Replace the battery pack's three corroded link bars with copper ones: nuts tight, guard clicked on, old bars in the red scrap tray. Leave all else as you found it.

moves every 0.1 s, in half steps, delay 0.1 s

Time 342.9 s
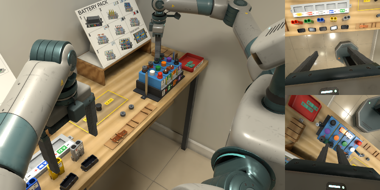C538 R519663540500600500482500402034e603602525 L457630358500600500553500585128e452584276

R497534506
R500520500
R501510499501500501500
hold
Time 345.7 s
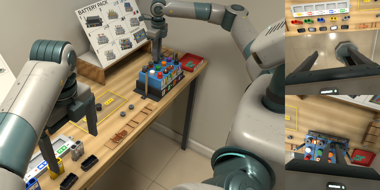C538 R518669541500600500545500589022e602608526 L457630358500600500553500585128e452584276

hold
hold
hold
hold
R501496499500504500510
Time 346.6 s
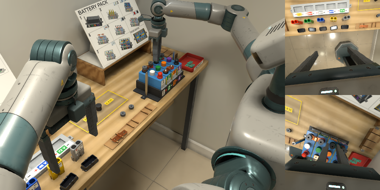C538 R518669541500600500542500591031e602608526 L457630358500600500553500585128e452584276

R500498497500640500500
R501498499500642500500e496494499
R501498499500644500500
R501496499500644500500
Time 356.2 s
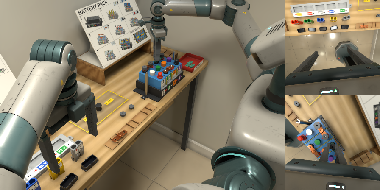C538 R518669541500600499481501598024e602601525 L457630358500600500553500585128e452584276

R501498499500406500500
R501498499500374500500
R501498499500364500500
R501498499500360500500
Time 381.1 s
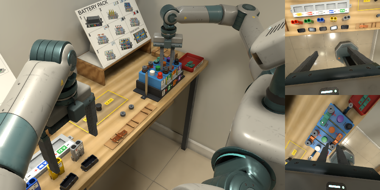C538 R528669517500600500600500500032e613608526 L457630358500600500553500585128e452584276

R501498499500364500500e494500500
R501498499500398500500
R501498499500440500469
R501498499500478500500
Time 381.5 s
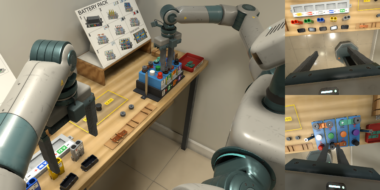C538 R528669517500600500576500565027e613608526 L457630358500600500553500585128e452584276

R501498499500508500500
R501498499500552500500
R501498499500596500500
R501498499500626500500
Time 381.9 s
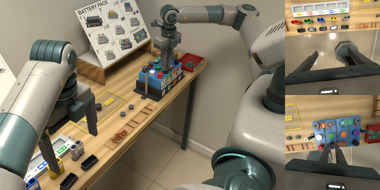C538 R528669517500600500582500557024e613608526 L457630358500600500553500585128e452584276

R501498499500640500500e497496500
R501498499500642500500
R501498499501644499500
R501498499501644499500e496490499
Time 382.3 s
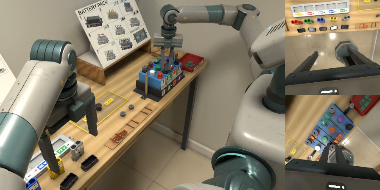C538 R528669517500600500598500482024e613608526 L457630358500600500553500585128e452584276

R501498499501644499500
R501498499501644499500
R501498499501644499500
R501498499501644499500e494494500
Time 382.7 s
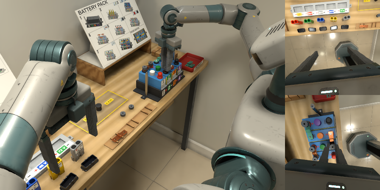C538 R528669517500600500553500415024e613607525 L457630358500600500553500585128e452584276

R501498499500644500500
R501498499500644500500e496488499
R501498499500644500500
R501498499501644499500
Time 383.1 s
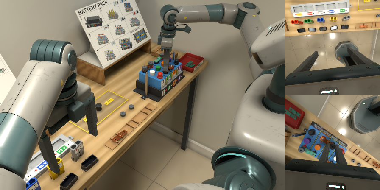C538 R528669517500600500472500404024e613606525 L457630358500600500553500585128e452584276

R501498499501644499500
R501498499501644499500e496490499
R501498499500644500500
R501498499501644499500
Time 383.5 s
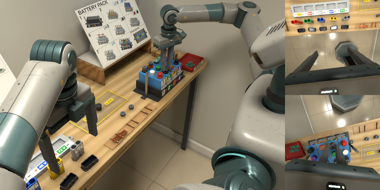C538 R528669517500600500410500456024e613605525 L457630358500600500553500585128e452584276

R501498499501644499500
R501498499501644499500e493490499
R501498499501644499500
R501498499500644497500
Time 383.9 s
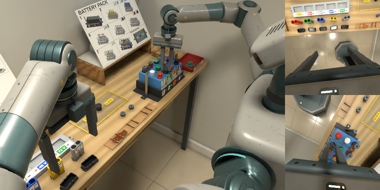C538 R528669517500600500407500537024e614604525 L457630358500600500553500585128e452584276

R501498499499638499500
R501498499499598499500e496490499
R501498499499554499500
hold
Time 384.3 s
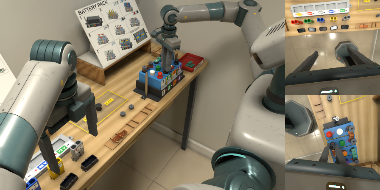C538 R528669517500600500453500588024e614603525 L457630358500600500553500585128e452584276

hold
hold
hold
R501498499500496500510
R501496499500484500507
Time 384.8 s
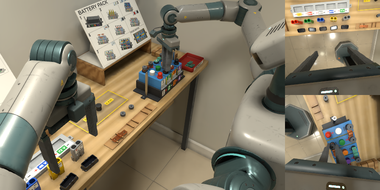C538 R528669517500600500457500590024e614602525 L457630358500600500553500585128e452584276

R503496497499446499500
R503498497499404499500
R503498497500374500500
R501500499500362500500e496506501
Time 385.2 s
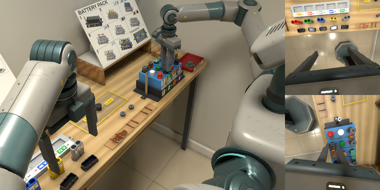C538 R528669517500600500436500577031e613602525 L457630358500600500553500585128e452584276

R501498499500358500500
R501498499500358500500
R501498499499358501500
R501498499499358501500e499506501
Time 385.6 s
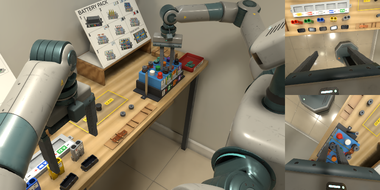C538 R528669517501600500400501507031e613603525 L457630358500600500553500585128e452584276

R501498499499358501500
R501498499500358500500
R501498499500358500500e496506501
R501498499500356500500
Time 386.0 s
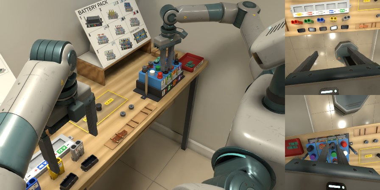C538 R528669517500600500427500432031e613605525 L457630358500600500553500585128e452584276

R501498499499356501500
R501498499499358501500e497502500
R501498499499358501500
R501498499499358501500
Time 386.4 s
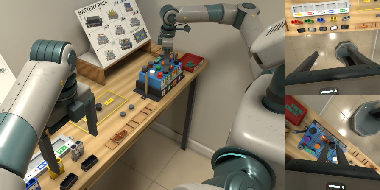C538 R528669517500600500501500400031e613606525 L457630358500600500553500585128e452584276

R500498497499358501500
R501498499500358500500e496506501
R501498499500358500500
R501496499500356500500
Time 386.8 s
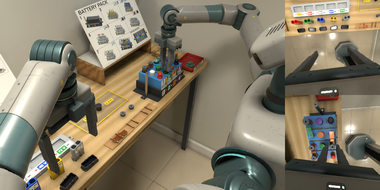C538 R528669517500600500574500433031e613607525 L457630358500600500553500585128e452584276

R500498497500356500500e496504501
R501500499499358501500
R501498499499358501500
R501498499500364500500e497500500
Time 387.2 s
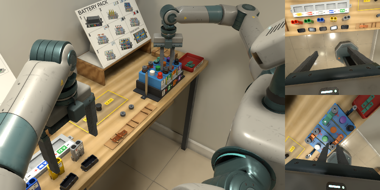C538 R528669517500600500600500509031e613608526 L457630358500600500553500585128e452584276

R501498499500398500500
R500498497500440500469
R501498499500478500500
R501498499500506500500
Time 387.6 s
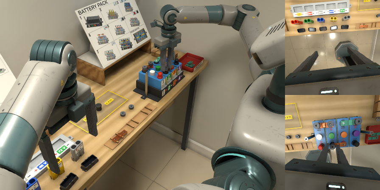C538 R528669517500600500574500567031e613608526 L457630358500600500553500585128e452584276

R501498499500552500500
R501498499500596500500
R501498499500628500500
R501498499501640499500e497494500
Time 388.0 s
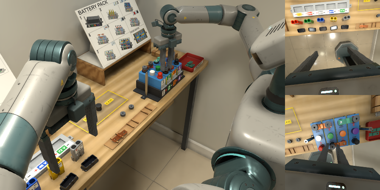C538 R528669517500600500587500549025e613608526 L457630358500600500553500585128e452584276

R501498499501642499500
R501498499501644499500
R501498499501644499500e496490499
R501498499501644499500
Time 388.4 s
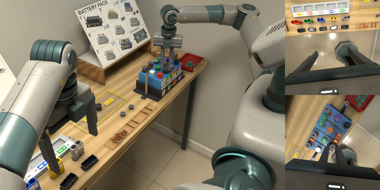C538 R528669517500600500596500471024e613607526 L457630358500600500553500585128e452584276

R501498499501644499500
R501498499501644499500
R501498499500644500500e493490499
R501498499500644500500
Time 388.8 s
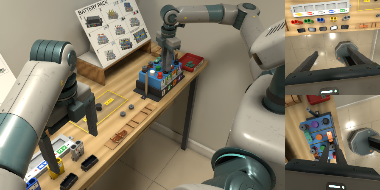C538 R528669517500600500543500410024e613606525 L457630358500600500553500585128e452584276

R501498499500644500500
R501498499500644500500
R501498499500644500500e493490499
R501498499501644499500
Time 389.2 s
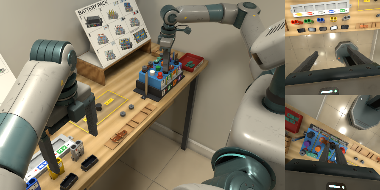C538 R528669517500600500462500408024e613605525 L457630358500600500553500585128e452584276

R501498499501644499500
R501498499500644500500
R501498499500644500500
R501498499499644499500e493490499
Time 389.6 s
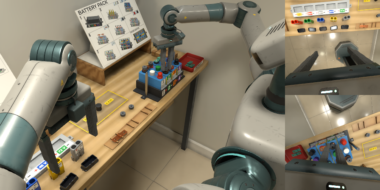C538 R528669517500600500406500466024e614604525 L457630358500600500553500585128e452584276

R501498499499644499500
R501498499500644497500
R501498499500644497500
R501498499500638497500e493490499
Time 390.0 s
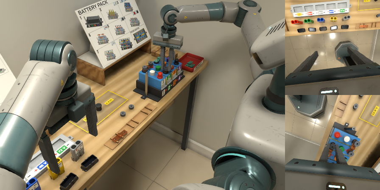C538 R528669517500600500412500547024e614603525 L457630358500600500553500585128e452584276

R501498499500598500500
R501498499500554500500
hold
hold
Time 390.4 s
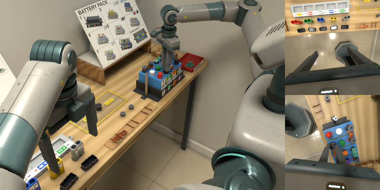C538 R528669517499600500456500590024e614602525 L457630358500600500553500585128e452584276

hold
hold
R501496499499496499510
R501496499499484499507
R501496499499446499500
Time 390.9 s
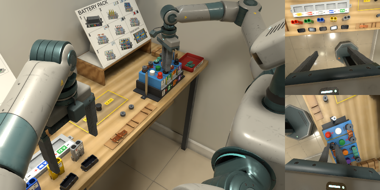C538 R528669517500600500458500591034e614602525 L457630358500600500553500585128e452584276

R503498497500404500500
R503498497500374500500e496504501
R501498499501362501500
R501498499501358501500
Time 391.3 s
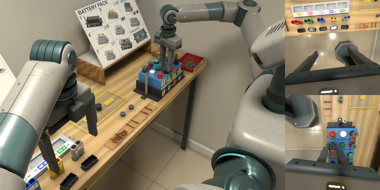C538 R528669517500600500423501564031e613603525 L457630358500600500553500585128e452584276

R501498499500356500500
R501498499500356500500e496506501
R501498499499358501500
R501498499499358501500
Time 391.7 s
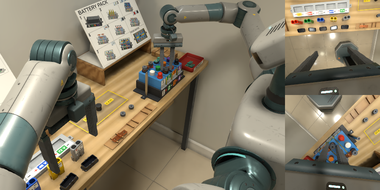C538 R528669517501600500401501487031e613604525 L457630358500600500553500585128e452584276

R501498499500358500500e497502500
R501498499500356500500
R501498499500356500500
R501498499499356501500
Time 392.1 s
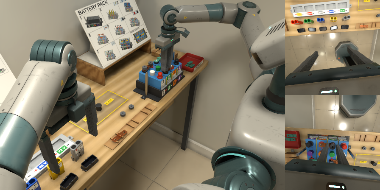C538 R528669517500600500443500418031e613605525 L457630358500600500553500585128e452584276

R501498499499358501500e499506501
R501498499499358501500
R500498497500358500500
R500498497500358500500e496506501
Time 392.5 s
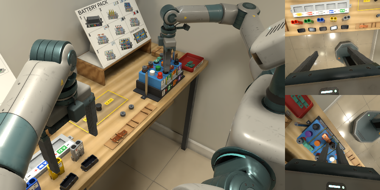C538 R528669517500600500522500402031e613606525 L457630358500600500553500585128e452584276

R501500499500356500500
R501498499499356501500
R501498499499356501500e497500500
R501498499500358500500
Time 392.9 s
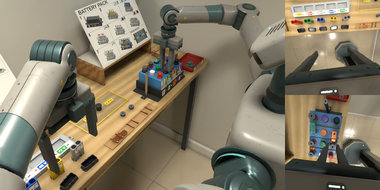C538 R528669517500600500587500450031e613607525 L457630358500600500553500585128e452584276

R501498499500358500500
R501498499500358500500
R501498499500364500500
R501498499500398500500
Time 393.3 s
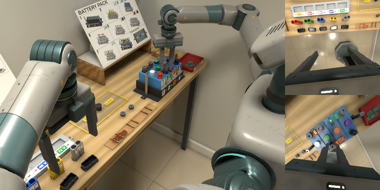C538 R528669517500600500595500530031e613608526 L457630358500600500553500585128e452584276

R501498499500440500469
R501498499500478500500
R501498499500506500500e496490499
R501498499500552500500
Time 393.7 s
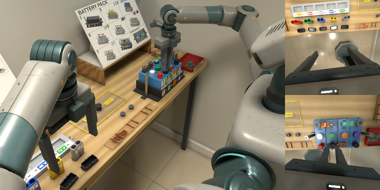C538 R528669517500600500573500569023e613609526 L457630358500600500553500585128e452584276

R501498499500596500500
R501498499500628500500
R501498499501640499500
R501498499501642499500e497494500
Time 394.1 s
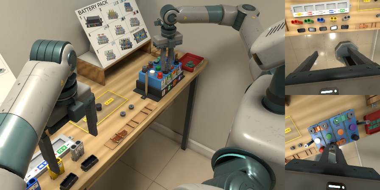C538 R528669517500600500595500532023e613608526 L457630358500600500553500585128e452584276

R501498499501644499500
R501498499500644500500
R501498499500644500500e496490499
R501498499500644500500
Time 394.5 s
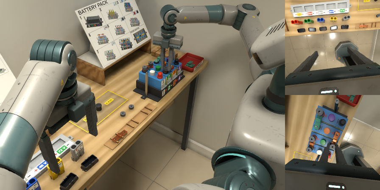C538 R528669517500600500588500452023e613607525 L457630358500600500553500585128e452584276

R501498499501644499500
R501498499501644499500
R501498499501644499500e494494500
R501498499500644500500
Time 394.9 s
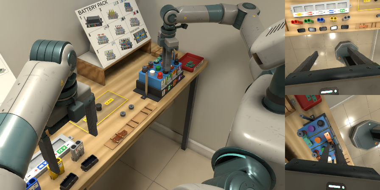C538 R528669517500600500523500403023e613606525 L457630358500600500553500585128e452584276

R501498499501644501500
R501498499501644499500e496490499
R501498499501644499500
R501498499501644499500
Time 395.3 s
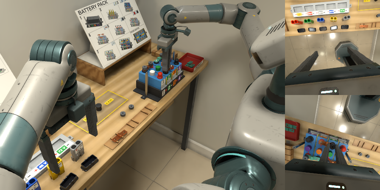C538 R528669517500600500444500417023e613605525 L457630358500600500553500585128e452584276

R501498499501644499500
R501498499501644499500e496490499
R501498499501644499500
R501498499501644499500
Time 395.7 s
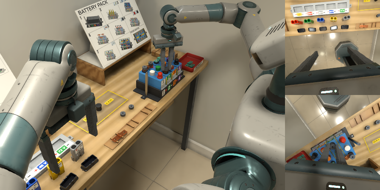C538 R528669517500600500401500486023e613604525 L457630358500600500553500585128e452584276

R501498499501644499500
R501498499500644500500e496490499
R501498499500638500500
R501498499500598500500
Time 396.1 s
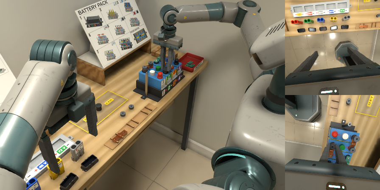C538 R528669517500600500423500564023e613603525 L457630358500600500553500585128e452584276

R501498499500554500500
hold
hold
hold
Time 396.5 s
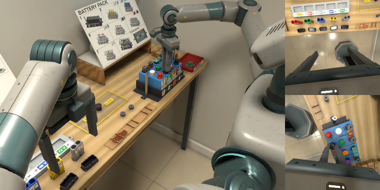C538 R528669517500600500457500590023e613602525 L457630358500600500553500585128e452584276

hold
R501496499500496500510
R501496499500484500509
R501496499500448500500
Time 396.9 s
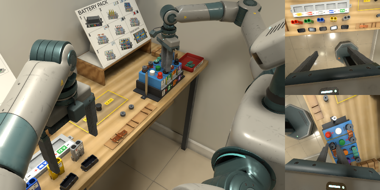C538 R528669517500600500456500590032e613602525 L457630358500600500553500585128e452584276

R503498497500410500500
R501498499500382500500e494500500
R501498499500370500500
R501498499500366500500
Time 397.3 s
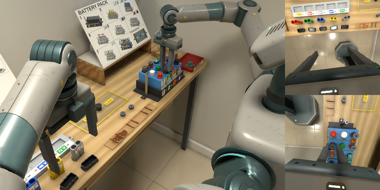C538 R528669517500600500418500558032e613603525 L457630358500600500553500585128e452584276

R501498499499366501500
R501498499499366501500
R501498499499366501500e496506501
R501498499501364501500
